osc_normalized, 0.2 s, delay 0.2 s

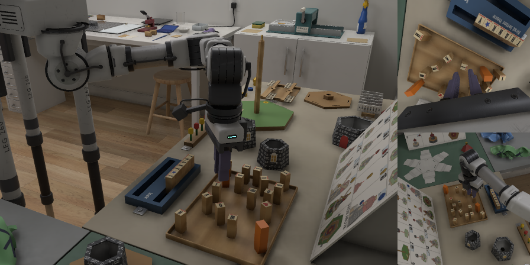R 719 -82 81, 0 0 -100, -65 76 0, 21. Camera 987 -705 495, -41 80 -43, 89 46 0

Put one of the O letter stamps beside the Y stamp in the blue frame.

[0.197, 0.043, -0.026, 0.003, 0.002, -0.398, 0.62]
